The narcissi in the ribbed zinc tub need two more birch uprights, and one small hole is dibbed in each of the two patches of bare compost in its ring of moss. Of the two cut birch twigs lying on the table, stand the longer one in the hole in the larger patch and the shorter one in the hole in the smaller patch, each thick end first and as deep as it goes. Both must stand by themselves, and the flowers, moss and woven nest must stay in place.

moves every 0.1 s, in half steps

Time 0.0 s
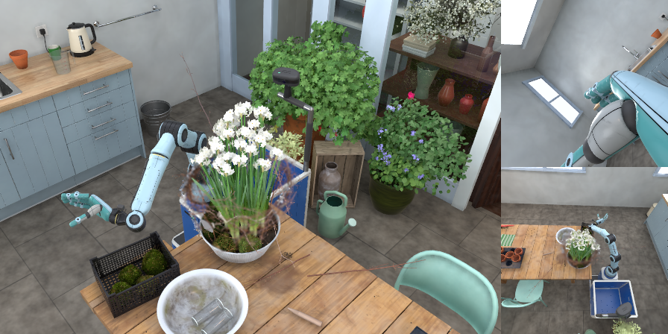C537 R317807588411490455459473587114t518487647i525624648m505625649r485625645l467623622e413780681

hold
Rm500498500
Ri497500500m500477498r500488501l500497501
Ri495500500m500448482r500451492l502474508
Ri494500499m502435454r502430465l507437495
Rm503453449r503440437l509428462
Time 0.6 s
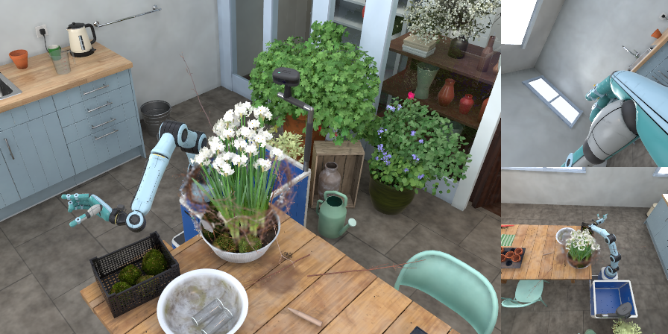C537 R317807588411490455459473587087t518487647i520621649m506562618r486563624l471576627e413780681

Rm502480463r503472444l505454445
Rm501495485l502486455
Rm500498492l500502483
Ri499501500m500500495r500500498l501501493
R498490500502498502500t500503501i499498500r500500499l501500497
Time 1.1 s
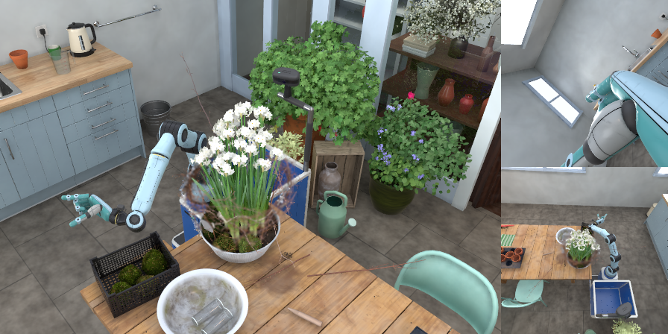C537 R317807588411490455459473587081t518487647i518619649m507552589r488548579l475547572e413780681

R496472501505494507500t500507501i500494500
R493454503510486512500t500510501i500491500
R491442507517478519500t500511500i500490499
R492440511523474524500t500511500i500490500
R496444514524472528500t500511500i500490498
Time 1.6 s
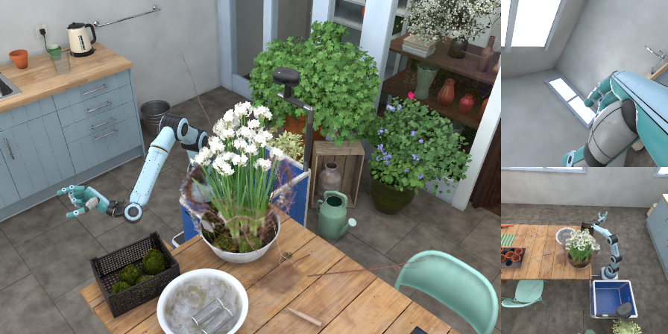C537 R316796588419486443452459578058t518502648i518605649m507552589r488548579l475546571e413776688

R502452516524470528500t500510499i500490492
R503460519526470528500t500510495i500489486
R507470521526472530500t500510488i501490483
R511478522526472530500t501511482i502491488
R513488524526472530500t501508485i502491494
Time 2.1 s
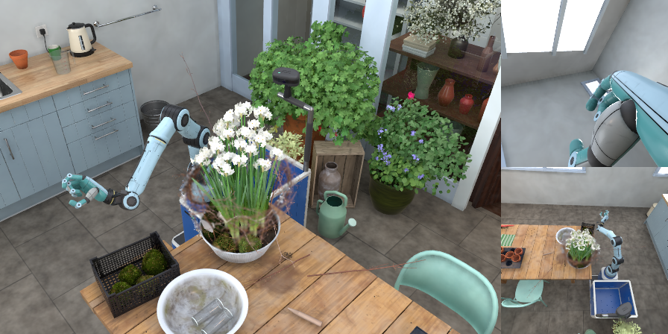C537 R318788591436482425450436558031t519520633i520587630m507552589r488548579l475546571e413771701

R516492525526472530500t501508491i501491499
R518502527526472530500t500509497i500495500
R522506528525472532500t501510499i500495500
R522512528525472532500i501496500
R524514528523472532500t501502500
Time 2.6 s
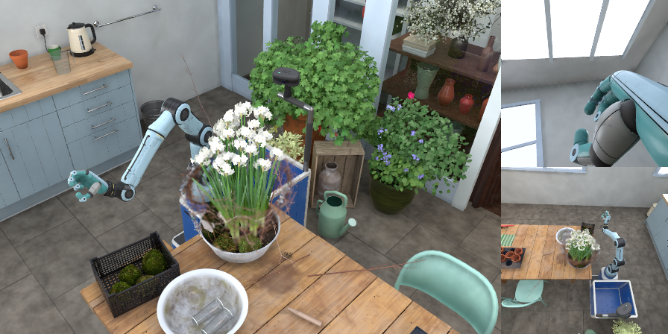C537 R323789596456486411458416534015t520533628i521578630m507552589r488548579l475546571e413769711

R526520528523472532500t500501500i500498500
R528522529523472534500t500501500
R530526529523472534500t500503500
R530530529521472534500t500501499i500497499m500500499r500500499l500500499
R532532531521470534500t500501500i500499500r500500499l500501500
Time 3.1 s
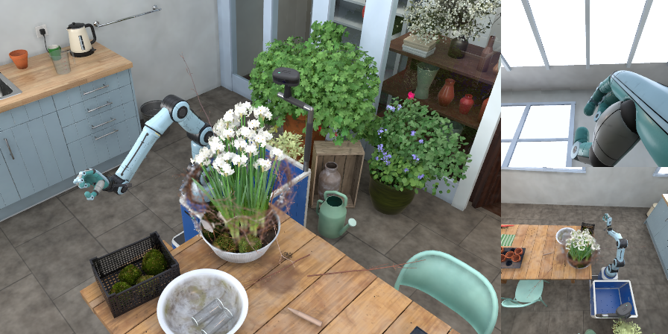C537 R330795602477493403475404512012t520534628i521576630m507552588r488548578l475546571e412769717

R532536529519470533500t500501499i500498499l500500499
R534536529519470533500t500501500i500501500m500500501r500500501l500500501
R536540530519470533500
R538540530519470535500
R540544530519470535500l501500500
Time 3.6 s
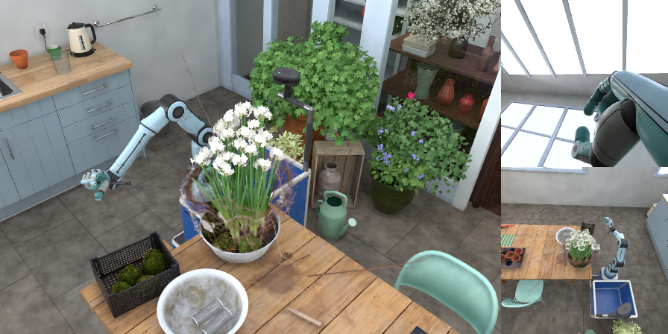C537 R339803608497505400499400496011t520535628i521577629m507552589r488548579l474546571e408769720

R540546530517470535500
R542548531517468535500
R544550529517468535500
R546550529515468535500
R546552529515468535500
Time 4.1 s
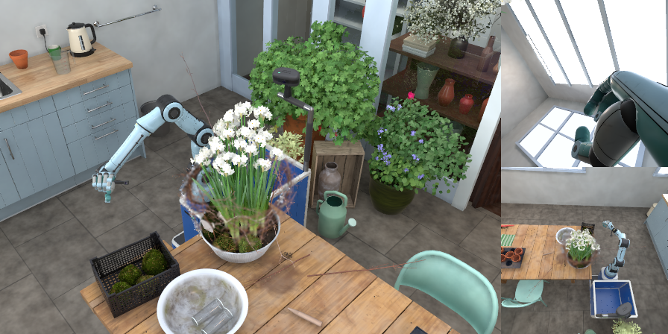C537 R349814614515518403527405486011t520536628i521577629m507552589r488548579l475546571e405771721

R548554530513468536500
R550556530513468536500
R552558530511468536500
R556558531509466536500
R558560531509464536500
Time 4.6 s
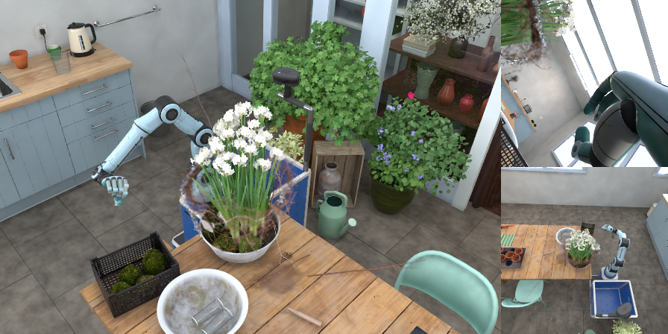C537 R361827621529532410554416488011t520536628i521577629m507552589r488548579l475546571e402772721

R560562531507464533500
R560564529505464533500
R562564530503464533500
R564566530501462533500
R566566530501460531500
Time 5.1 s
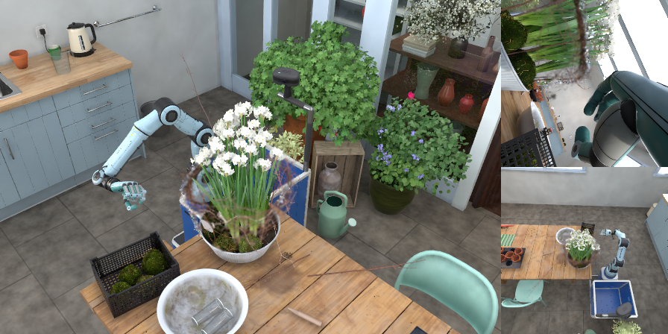C537 R375841628542542420574432502011t520536628i521577629m507552589r488548579l475546571e402773719

R568568531499460530500
R570568529498458528500
R572568529496458526500
R574566529496456524500
R574566529497456522500
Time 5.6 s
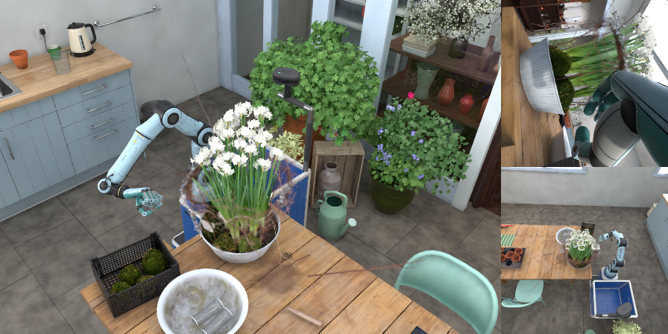C537 R391856635554550433581448527011t520536628i521577629m507552589r488548579l475546571e403775716

R577566528495454519500
R577566526495454517500
R579564524494454515500
R579560524494452513500
R582556522495452509500
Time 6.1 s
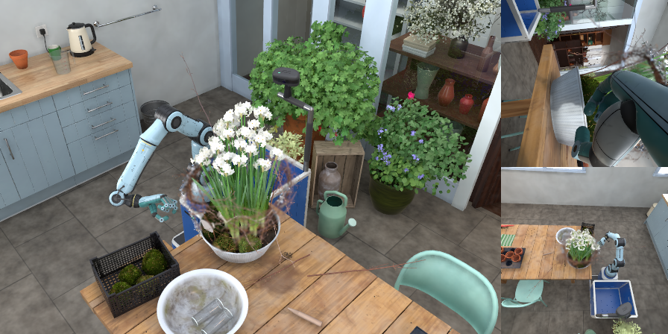C537 R408870641567555450573460555011t520536628i521577629m507552589r488548579l475546571e405778710

R582554522497452508500
R576546520499460506500
R564534516
R545520511500488502500
hold
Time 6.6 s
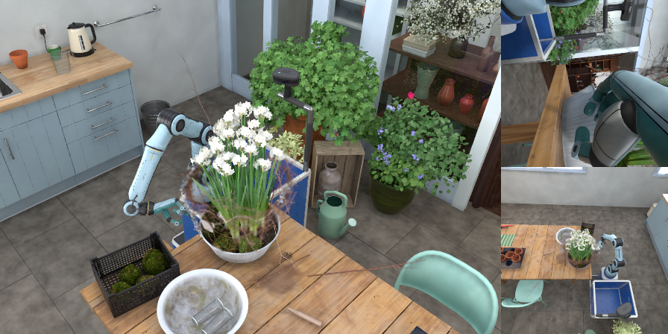C537 R422878645574557465561463570011t520536628i521577629m507552589r488548579l475546571e408780705

R510504503
hold
hold
hold
R502520502495496505500
R505544507488492512500
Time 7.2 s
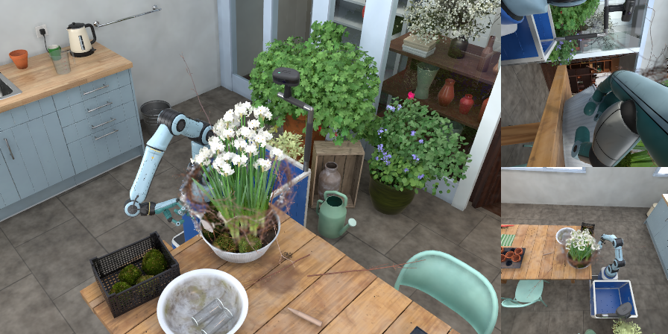C537 R422879646574557465561464571011t520536628i521577629m507552589r488548579l475546571e409780705

R506572511481486519500
R508590515476482527500
R507600517471480530500
R507602519471478532500
R507598519469478532500
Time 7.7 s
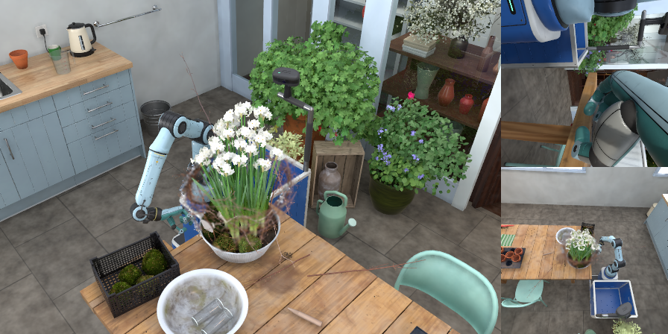C537 R424898649569563463555488582011t520536628i521577629m507552589r488548579l475546571e410782704

R505596519469476530500
R504590517469476530500
R502586514469476530500
R502580516471476532500
R500574514469476532500
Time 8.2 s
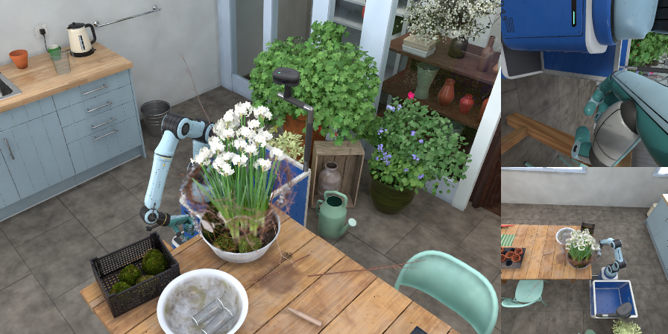C537 R424918652562567460539518590011t520536628i521577629m507552589r488548579l475546571e413785704

R498568512469478532500
R498564512469478530500
R497556510469478530500
R497548508469476530500
R495538505469476530500
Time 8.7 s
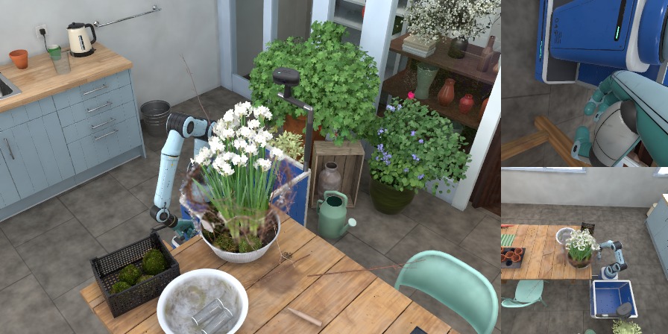C537 R424931654555570454517545588011t520536628i521577630m507552589r488548579l475546571e418786709

R496528501469476530500e535500548
R498516500469478530500
R499504496467478529500
R499488494468478527500
R501472490468476525500
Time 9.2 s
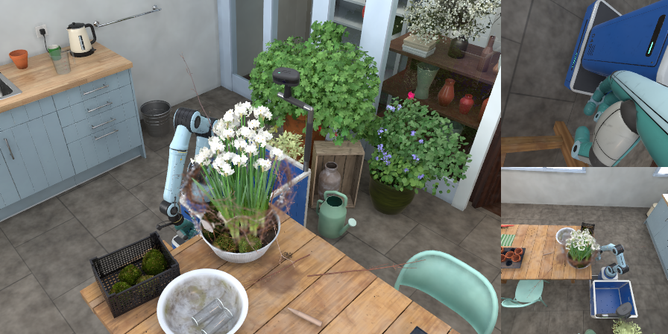C537 R423935653549568446491565575011t520536628i521577629m507552589r488548579l475546571e426785720

R506450489466476523500
R510432485466474523500
R516408486464474521500
R524390489467474517500e548484635
R529376498470474514500
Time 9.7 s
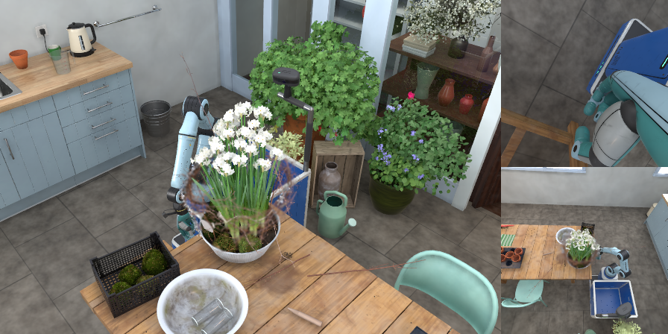C537 R425919650550562439467578553011t520536628i521577629m507552589r488548579l475546571e435781742

R531372507472474510500
R532370517475476506500
R533370523479478505500
R531372535481478503500e542518636
R530374545486480502500e543526632
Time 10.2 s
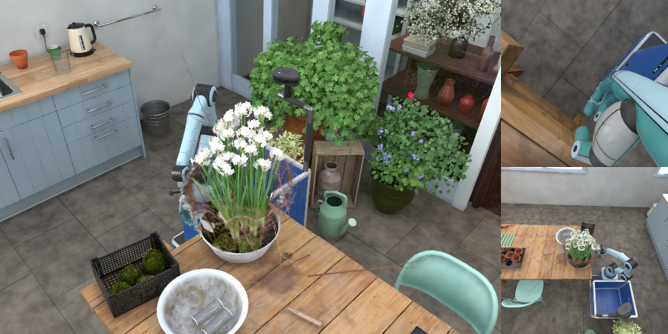C537 R432891653556554438455583532011t520536628i521577629m507552589r488548579l475546571e444781773

R528378555488482502500e547534629
R527382563490482500500e549536619
R524386570494484501500e557540608
R521388578496484499500e565544595
R517392586500486498500
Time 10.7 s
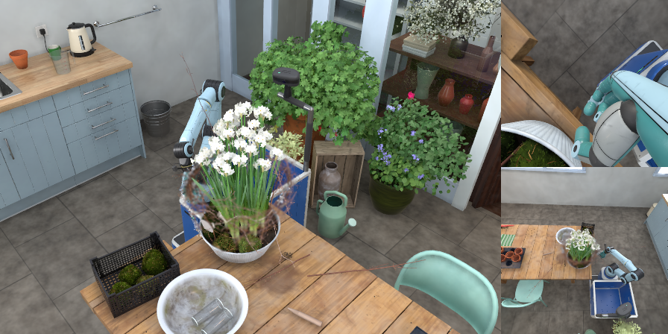C537 R438866667563550441450585520011t520536628i521577629m507552589r488548579l475546571e455789799

R515396589504488499500
R516400593507490497500
R518402596511490496500
R524406599513488492500
R529412600516486490500
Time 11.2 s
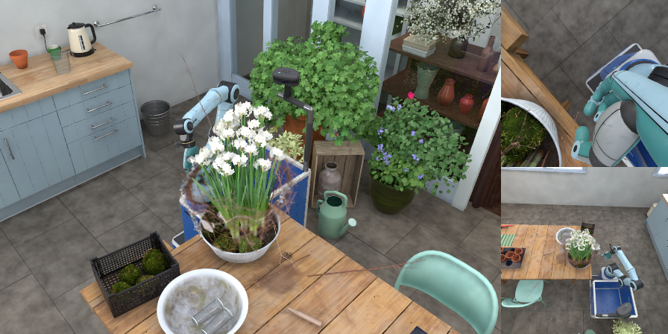C537 R441845688567552447451585520011t520536628i521577630m507552589r488548579l475546571e474798810

R542422599518482487500
R548434594520478485500
R538456567516482488500
hold
hold
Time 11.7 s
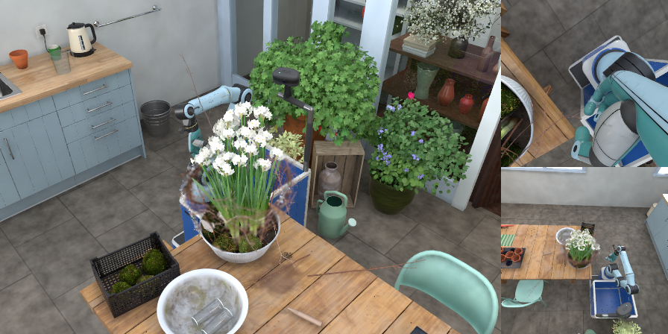C537 R450833705576551460454586523011t520536628i521577629m507552589r488548579l475546571e489801807

hold
hold
R522502528507484495500
R542506555513470492500
R556516571516460490500
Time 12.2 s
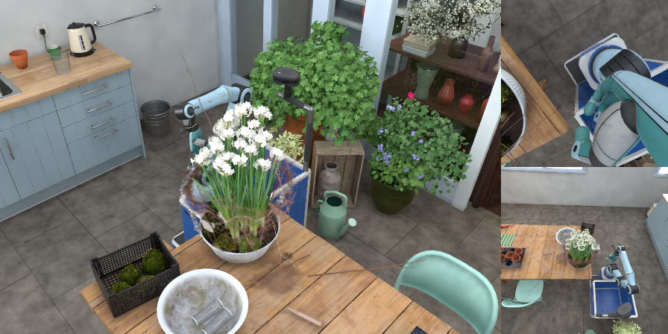C537 R453833709580551468455586523011t520536628i521577629m507552589r488548579l475546571e487801809

R554526569514456490500
R549534564511452492500
R543538561509450493500e380504573
R540538559509450493500
R538538558507452493500
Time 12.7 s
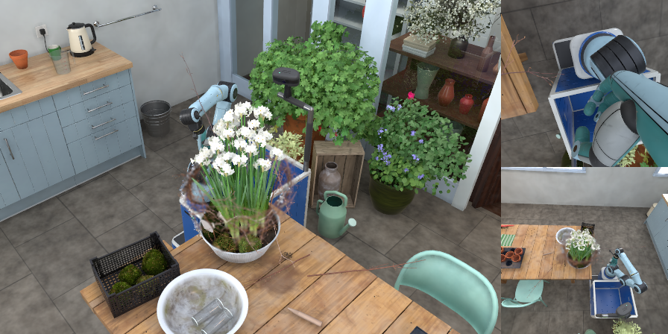C537 R464839725588548501453587515011t520536628i521577630m507552589r488548579l475546571e466804824

R534536558505452495500
R530532557505452495500
R526526556505454495500
R522520554503456494500
R518512553501458496500
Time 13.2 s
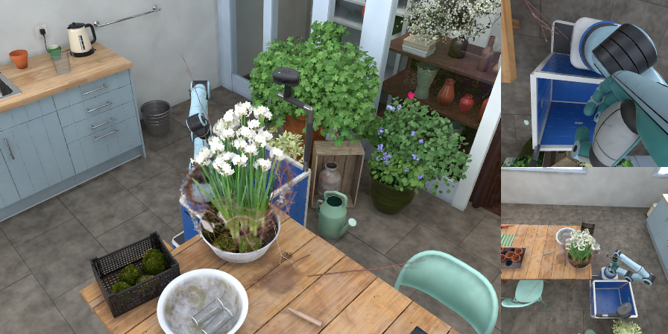C537 R470846738584544532453588502011t520536628i521577629m507552589r488548579l475546571e429806831

R519504549501460496500
R522498540499464494500
R532494531497472491500
R548494515492486485500
R567498500489500476500
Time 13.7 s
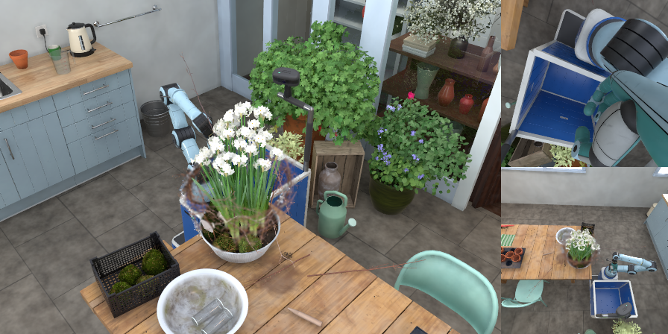C537 R475846747576541550458590489011t520536628i521577629m507552589r488548579l475546571e388805819

R581500486490514470500
R587500475493526467500
R584498466495532463500
R579496461497536463500
R569492456497538463500
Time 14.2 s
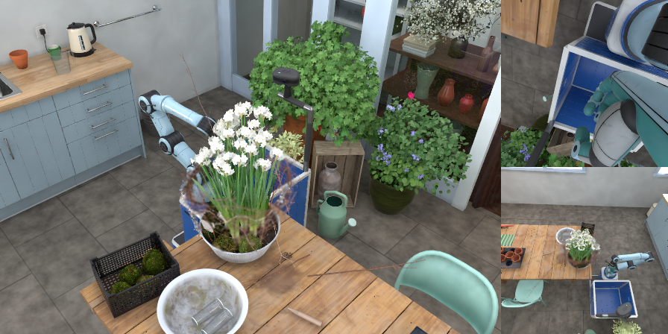C537 R493845741590525536478597489011t520536628i521577630m507552589r488548579l475546571e366807801

R562486451497538463500
R554484448499538464500
R549480445499538464500e464522456
R543476440499538464500e468520457
R540472437499536464500e473514453
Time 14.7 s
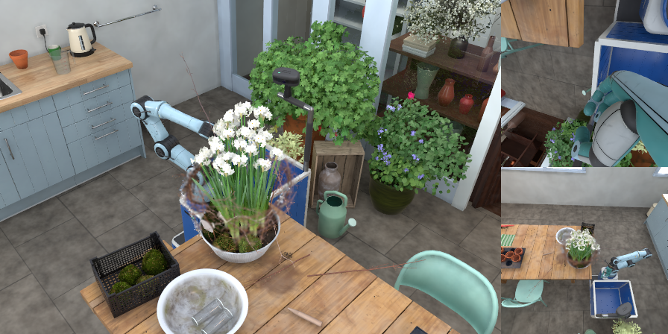C537 R505840729599501511500600491011t520536628i521577630m507552589r488548579l475546571e357810790

R536470435499536464500e482508459
R531466432501536464500e486504457
R527464429501538464500e492502458
R523460427501536466500e497500455
R518464434501532470500e502498462
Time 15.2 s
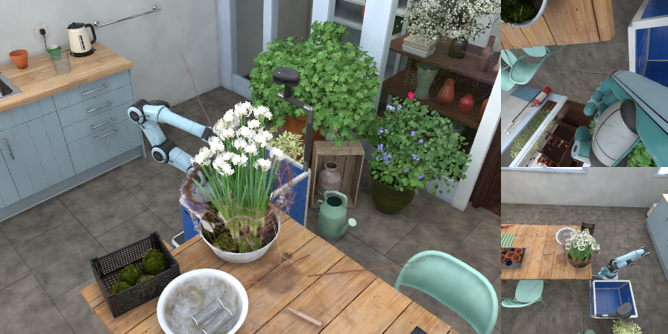C537 R512832714596476486523597488011t520536628i521577630m507552589r488548579l475546571e356810781

R512470447500526476500e505498468
R505482466500518484500e503500480
hold
R501498492
R501500496
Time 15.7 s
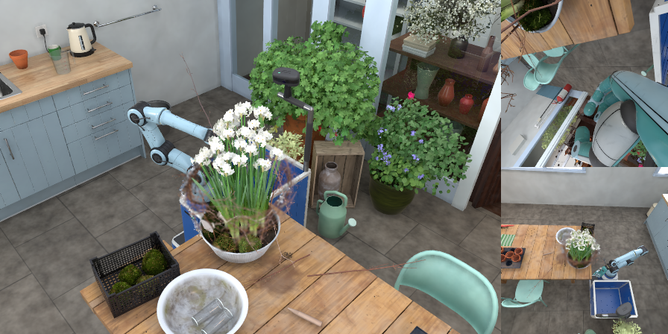C537 R514827707590465475532594485011t520536628i521577629m507552589r488548579l475546571e356810777

hold
hold
hold
R502500498504500501500
R505502495510502498500
R512502490519506495500
